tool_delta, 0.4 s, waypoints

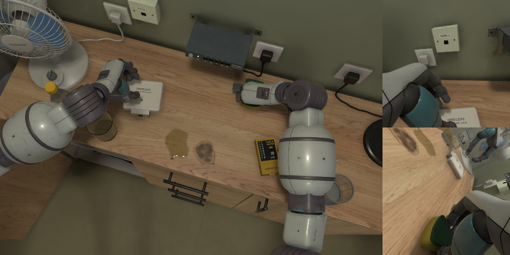R 202 1016 449, 7 89 45, -99 -1 16, 29, tips 21 35 151, 30 83 153, 6 85 153. L -183 934 444, 36 92 12, 17 7 -98, 40, tips 21 -28 153, 30 -88 154, 5 -88 154. Camera 1845, 0 95 31, 100 0 0

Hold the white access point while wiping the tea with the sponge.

R500500500500500500489t501501501i500497500m500495500 L500500500500500500501t500500500i501499500m500500500
